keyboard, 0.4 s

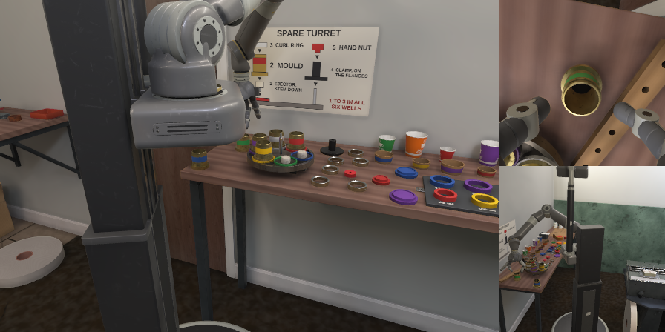R -31 365 1265, 0 100 0, 27 0 96, 69, tips 0 -47 175, 30 125 157, 0 45 178, -30 125 157. Base. Camera 458, -1 39 92, 100 1 0

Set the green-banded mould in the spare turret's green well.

> f23 x12 thumb 0 7 0 middle 0 -7 0
